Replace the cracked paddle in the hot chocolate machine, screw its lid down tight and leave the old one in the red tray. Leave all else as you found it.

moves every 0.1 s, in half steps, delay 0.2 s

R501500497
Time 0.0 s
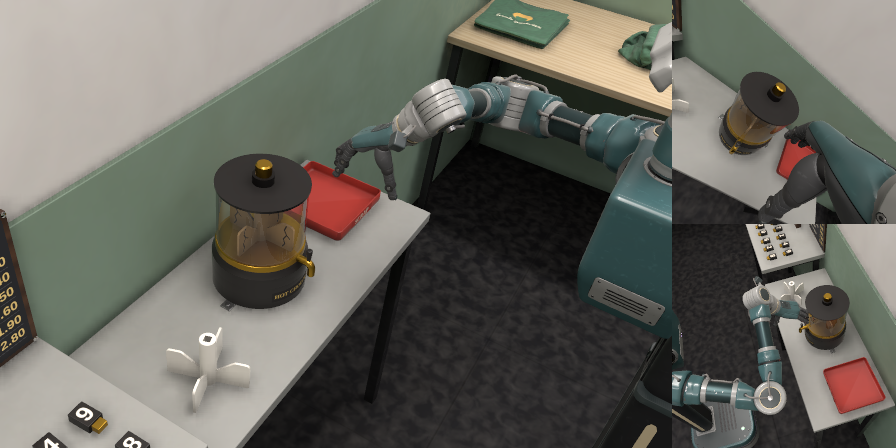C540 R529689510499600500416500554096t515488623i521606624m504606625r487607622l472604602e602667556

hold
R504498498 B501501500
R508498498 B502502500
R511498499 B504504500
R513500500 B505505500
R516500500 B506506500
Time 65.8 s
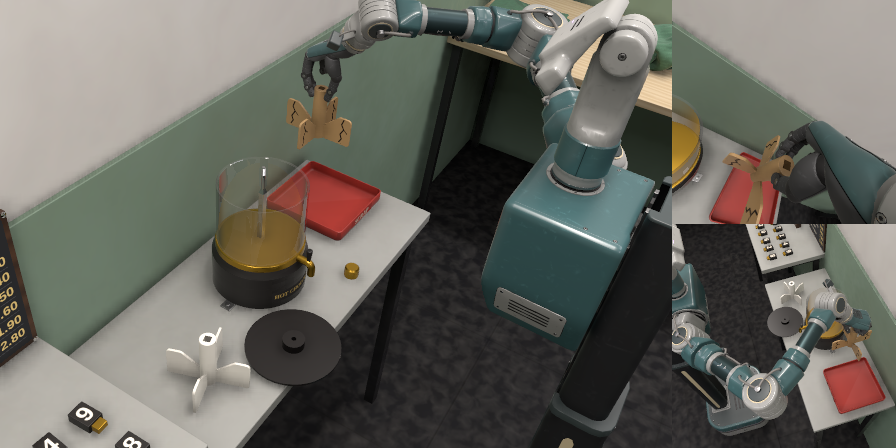C540 R508679572501600500421501562021t515529624i523563625m506566625r490542556l478542551e612638565

R527600545
R520604537e515534503
R514608526e505528502
R511610517
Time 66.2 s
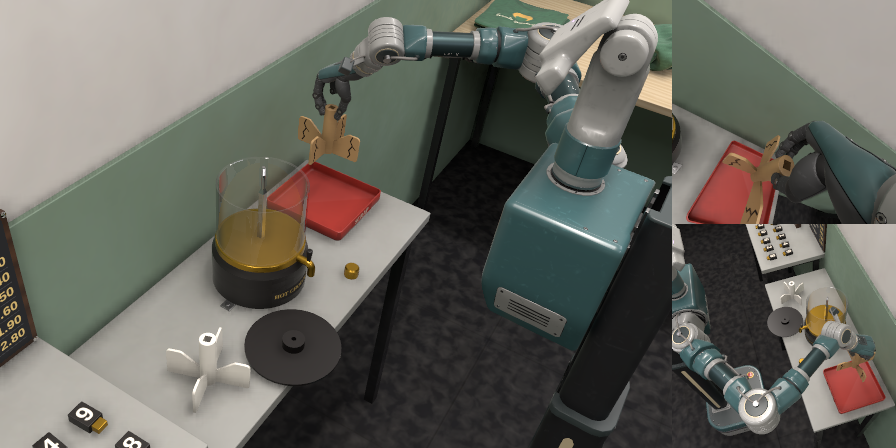C540 R514699583500600500421500562021t515529624i523563625m506566625r490542556l478542551e617646565

R507602508
R504582503
R503552501
R503522496
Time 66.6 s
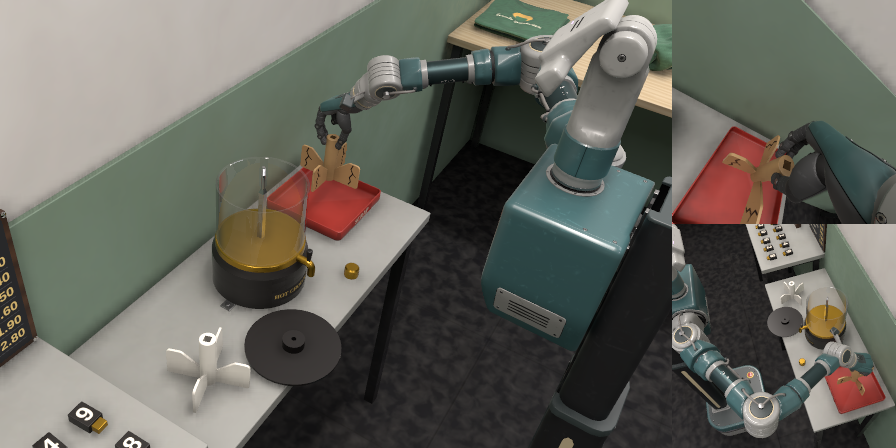C540 R516721587500600500421500562021t515529624i523563625m506566625r490542556l478542551e616652566

hold
Rt501526491r500501500
hold
hold
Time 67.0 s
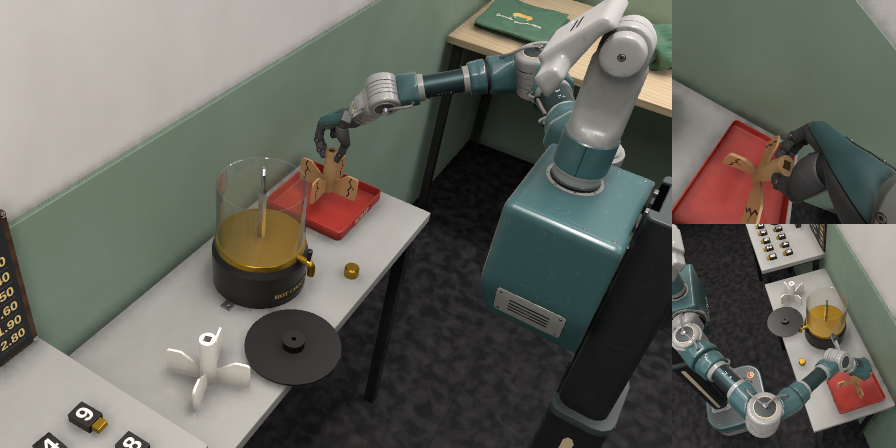C540 R516726587500600500421500562021t515529624i523563625m506566625r490542556l478542551e616653566

hold
R501518497
R501536497
R501548497
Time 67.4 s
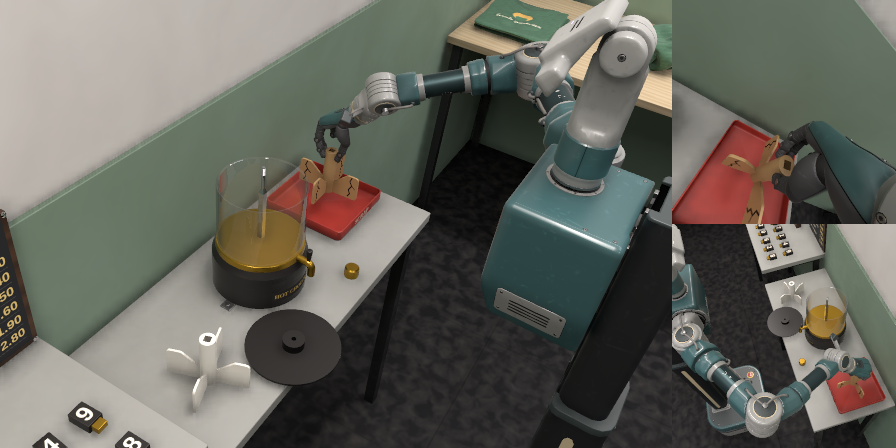C540 R516726587500600500421500562021t514529624i523563625m506566625r490543556l478542551e616653566

R501542497
R503534496
R501520497
R501508497
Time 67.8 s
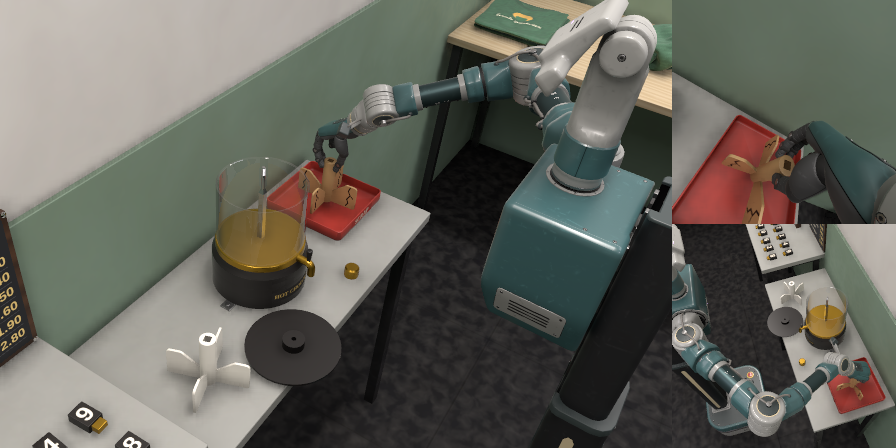C540 R516735587500600500421500562021t514529624i523563625m506566625r490543556l478542551e614657566

hold
hold
Rt501513496i499494498m500493497
R501502497500496500500t501500500i500499500m500499500
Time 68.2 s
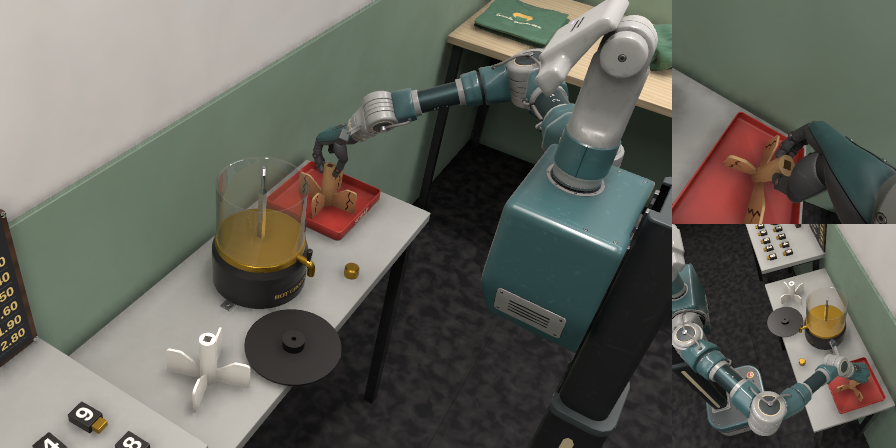C540 R516737587500600500421500562021t514529624i523563625m506566625r490543556l478542551e613657566

R501500497t500499500i500501500m500501500
R501494497500496500500t500499500i500502500m500502500
R503470496t500499500i500503500m500503500
R500440496500498500500t500498500i500503500m500503500
R499408489500498500500t500491500i500509500m500508500r500498503l501498502
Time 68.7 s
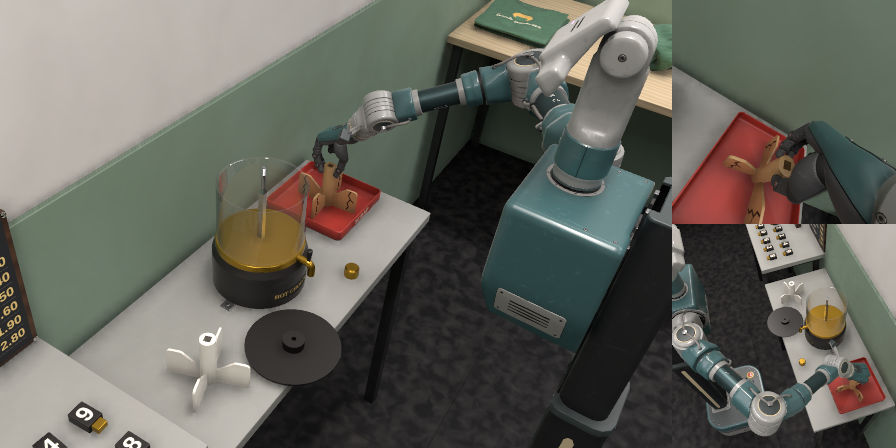C540 R516736587500600500420500560025t514526624i523565625m506568625r490543556l478542551e614656566

R496396480500496500500t501489500i500511500m500509500r500499503l501498503
R491394466500496500500t501492500r500498506l500498506e509462500
R488404454500496500500i500505500r500500504e502464499
R484414438500496500500r500499503e495464498
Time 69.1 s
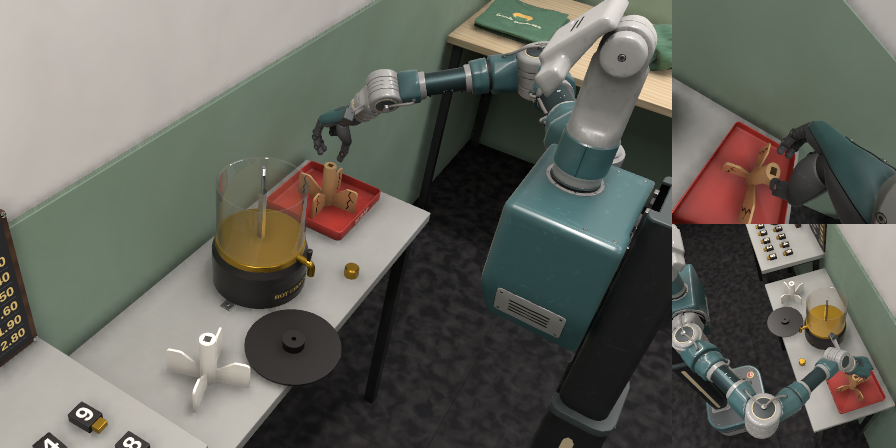C540 R515718585499600500419499558043t515518624i523575625m506577625r490542559l479540554e617650566

R485426422499494498500r500500502l501500502e490476499
R486434407499494498500r500500502e483476498
R488444399500494500500r500500502l501500502
R492454393500494500500r500500502
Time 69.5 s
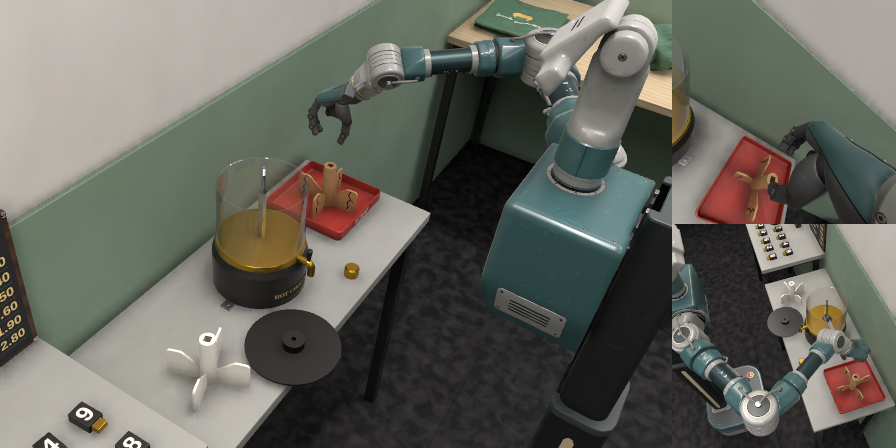C540 R512702572500600500417500556047t515516624i524578625m506579625r490541563l479539558e616644565

R494462389500494500500l500500501
R495472387499494498500r500499501
R494478385499494498500
R491482384500492500500e446474489
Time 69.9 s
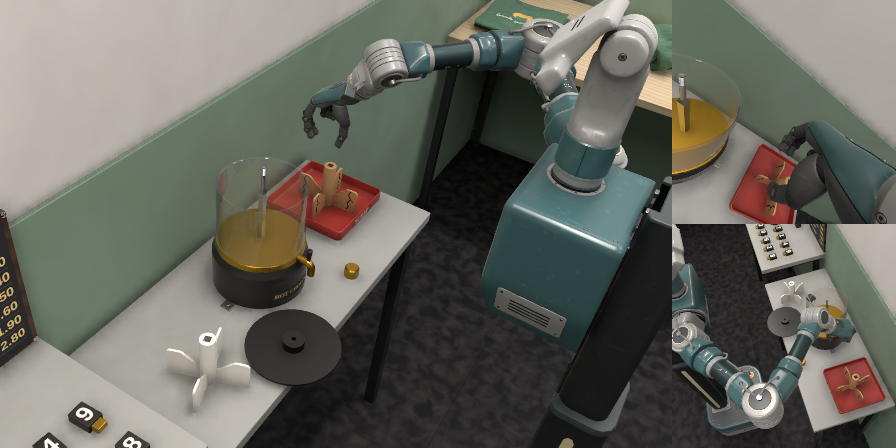C540 R510693551499600500415499552047t515516624i523578625m506579625r490541565l479539560e609640565

R489486383500492500500e440474487
R485490385500492500500
R479492386500494500500
R473496387500494500500
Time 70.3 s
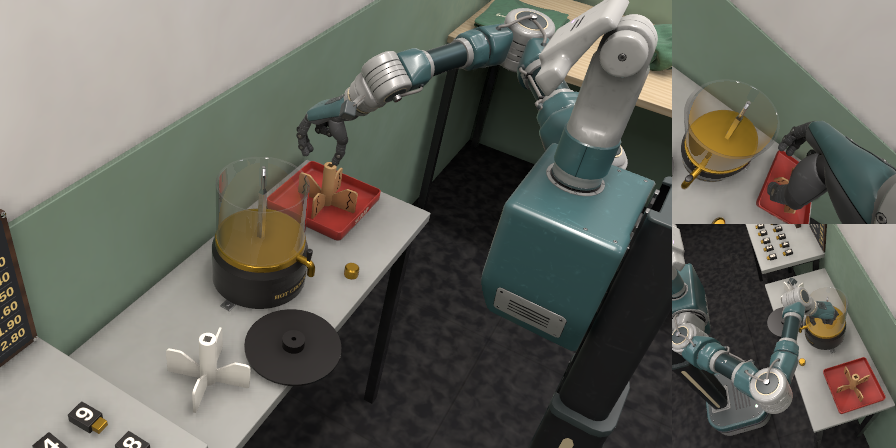C540 R507690528500600500412500548047t515516624i523578625m506579625r490540566l479539560e597635562

R465498389500494500500
R458500393500492500500
R450504395500492500500
R444508398500492500500
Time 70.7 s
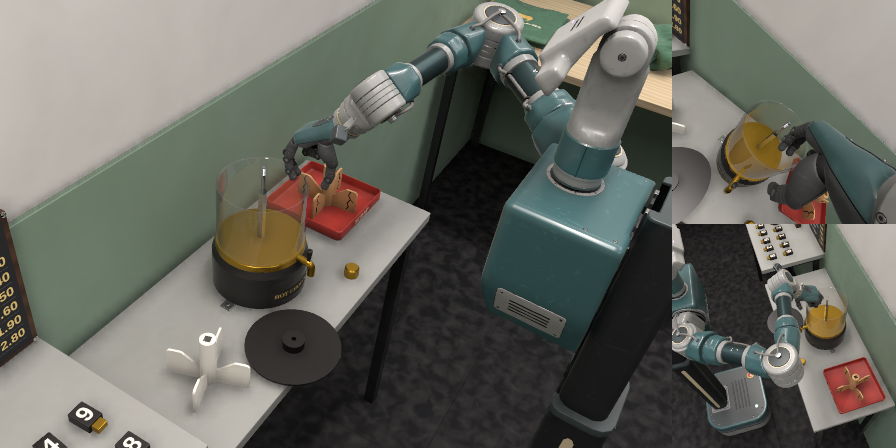C540 R500689506500600500410500544047t515516624i523578625m506579625r490540566l479539560e577633555

R439510401500494500500e411496433
R435514406500494500500
R433520407500494500500
R434528408500494500500
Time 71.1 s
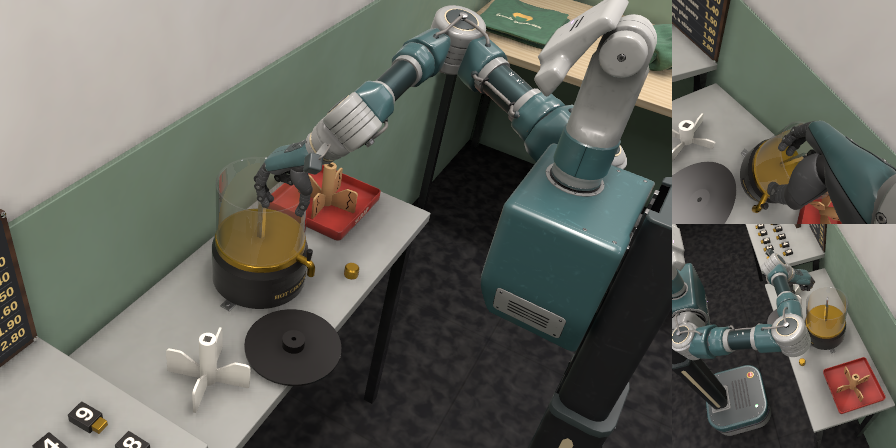C540 R488691486500600500408500540047t515516624i523578625m506579625r490540566l479539560e558632542

R437534409501494502500
R442544411499494503500
R449552414499494503500
R458566423500494500500e455578434
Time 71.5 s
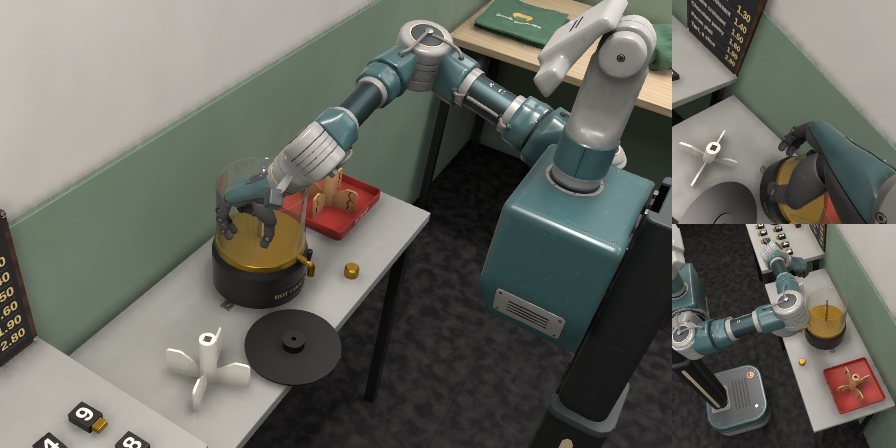C540 R474697468500600501407500536047t515516624i523578625m506579625r490540566l479539560e544637526

R467576431
R477588446498496501500
R486590462499496503500e497640470
R495584478e507638483
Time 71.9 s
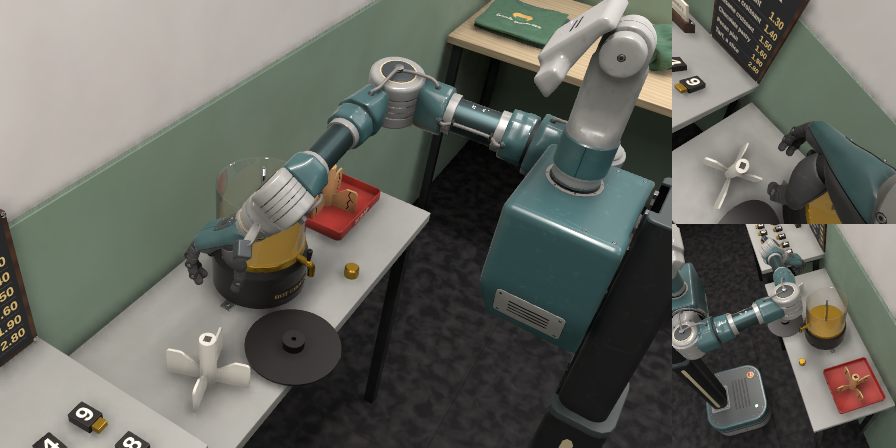C540 R466711454501600500406501533047t515516624i524578625m506579625r490540566l479539560e536650513

R501570493
R499534498
hold
hold
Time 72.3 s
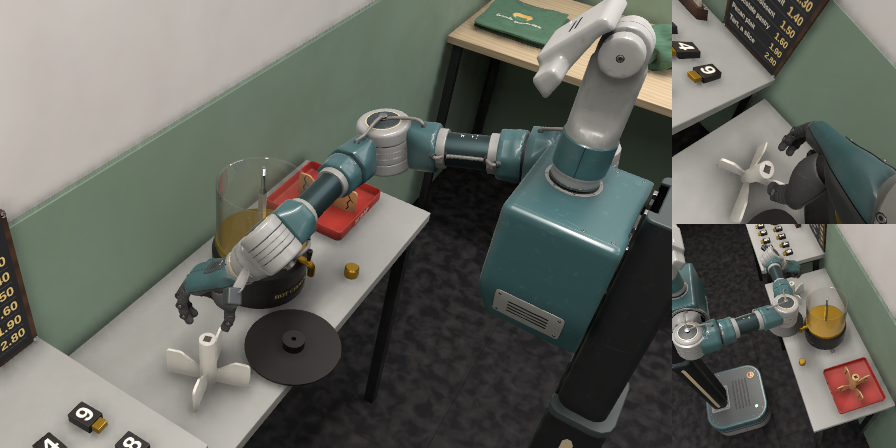C540 R464726450501600500405500531047t515516624i524578625m506579625r490540566l479539560e537669510

hold
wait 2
R503500501
hold
hold
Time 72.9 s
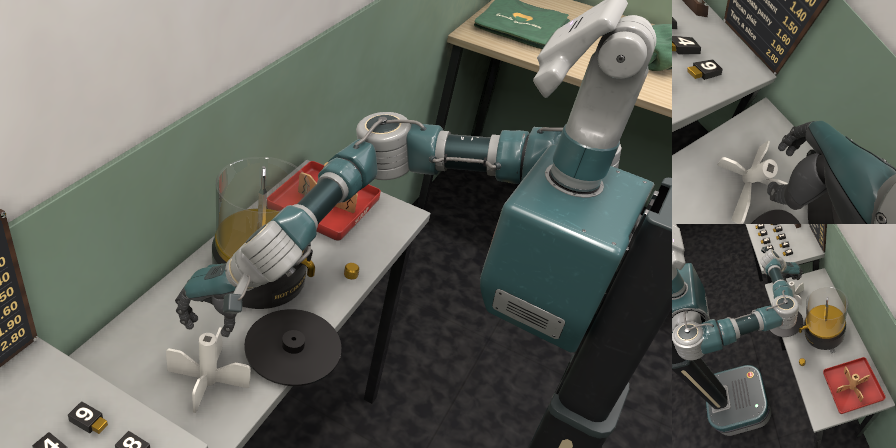C540 R464727450500600500405500531047t515516624i524578625m506579625r490540566l479539560e537669510

hold
R500526496t500505500i500496500m501495500e508536493
R498550492e510556485
R501560493i500495500m500495500e510552485
R500544496t500504500i500496500m500495500
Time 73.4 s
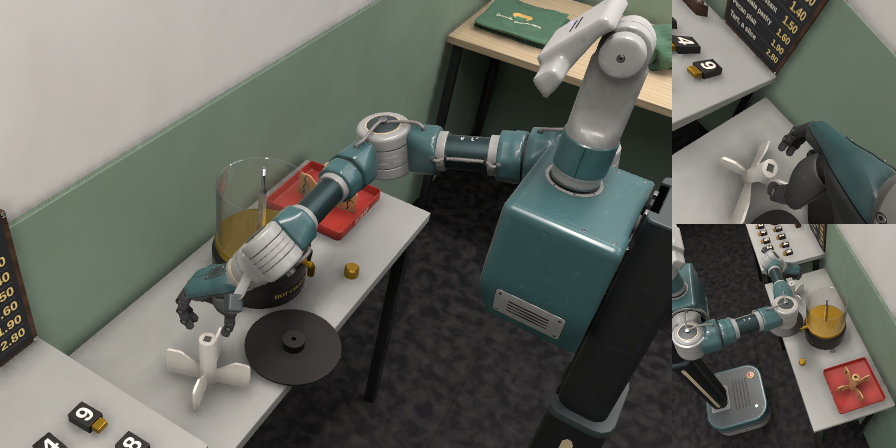C540 R464730450500600500405500531043t515518624i523576625m506576625r490540566l479539560e538675509

R502524499i500496500m500495500
Rt500503500i500496500m500495500
Rt500504500i500496500m500495500
Rt500504500i500496500m500495500
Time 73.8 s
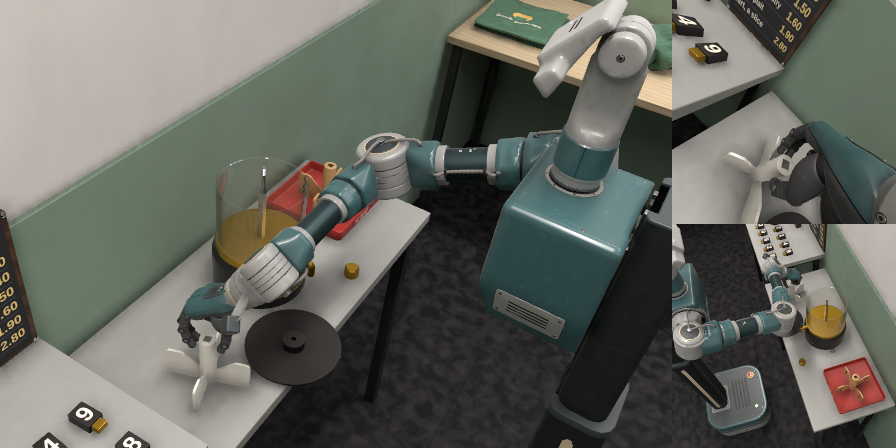C540 R463738449500600500405500531033t515522624i523571625m506570625r490540566l479539560e538678508

Rt500504500i500496500m500495500
Rt500504500i500496500m500499500
Rt500499500i500495500
Rt500505499i500498500m500497499
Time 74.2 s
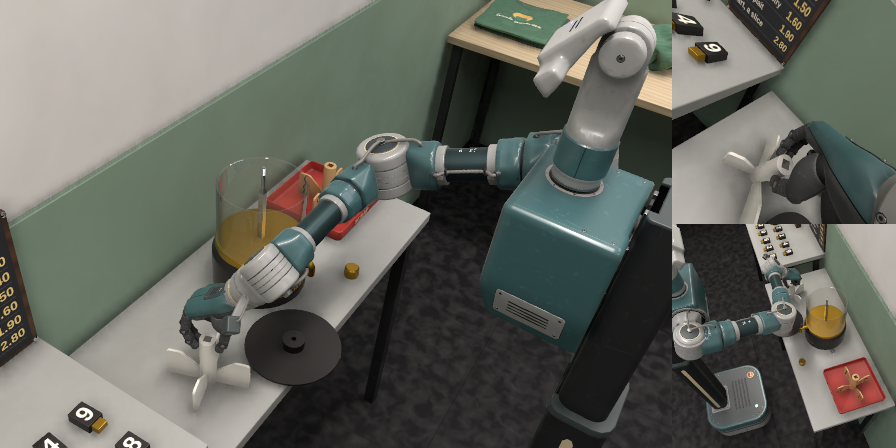C540 R463738449500600500405500531026t515525624i524566625m506565626r490540566l479539560e538678508

Rt501515496i499494498m499491497r500501498l500500498
R502484499i499496498m500493497r500500497l501500497
R502454499t501517496i499494498m500492497
R501420502t501518495i499492498m500491497r500500497l501501497
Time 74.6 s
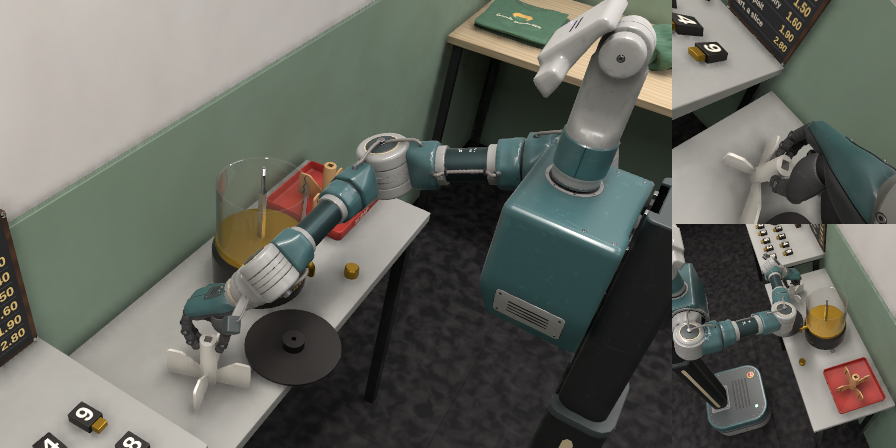C540 R464738449500600500405500531023t515526624i524564625m506564625r490540565l479539559e538678508

R502396504500504500500t501520494i499491497m499490496r500500497
R503382510500506500500t502522493i498489497m499488495l500500498e492446514
R506378515500508500500t502525491i498488496m499487494r500500497l500500498e493438515
R506382524500510500500t502527490i498487496m500486494l500500498e494418519
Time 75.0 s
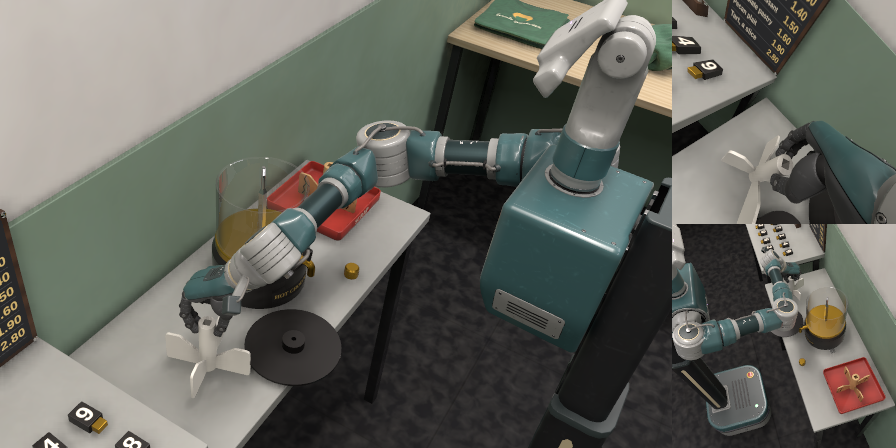C540 R464722450500600500406500533022t515527624i524564625m506564625r490540561l479540555e537668510

R507384530500510500500r500501497l500501498e501410522
R510386540502510499500t502526491l500501498
R512392548502512499500
R514402559500512500500r499501499l500501499e525400537
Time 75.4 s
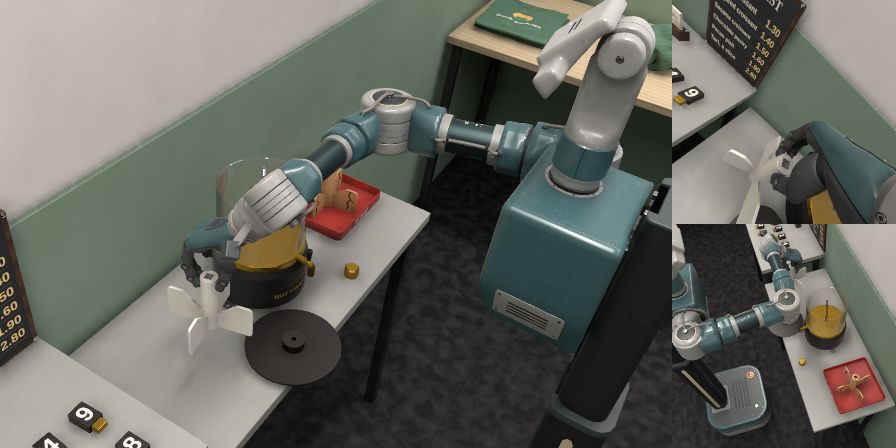C540 R465698455500600500408500539021t516528624i524565625m506564625r491541558l479540553e537652515

R515404569500512500500e534400545
R519408581500512500500
R521416584500512500500r500501499l500500499
R520430591500512500500
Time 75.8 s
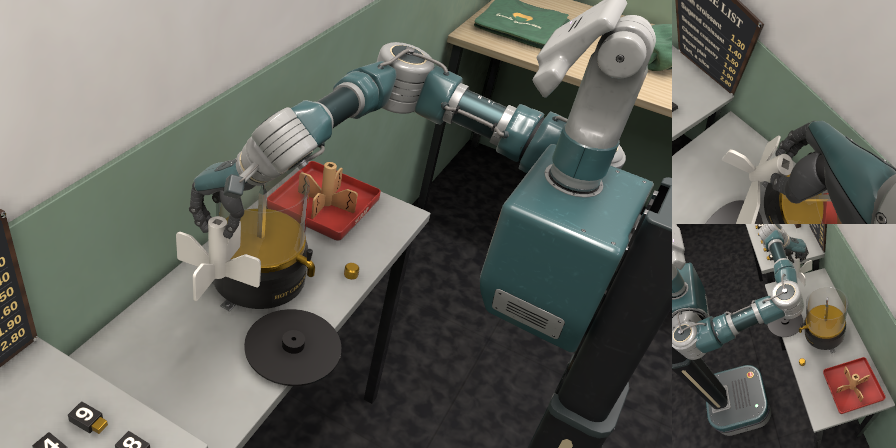C540 R468678467500600500411500546022t516528624i524564625m507564625r490542557l478541552e543635524

R523438597502512499500
R523446601502512499500
R524454606502510499500
R525464607500510500500
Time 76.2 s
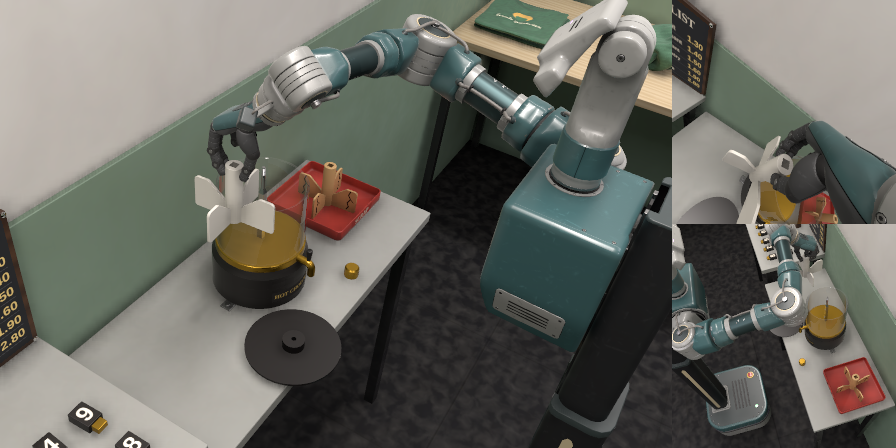C540 R473664486500600500416500554021t516528624i524564625m507564625r490542556l478541551e553629535

R525472609500510500500
R523486601500508500500
R519504585500506500500
R514522559502504499500
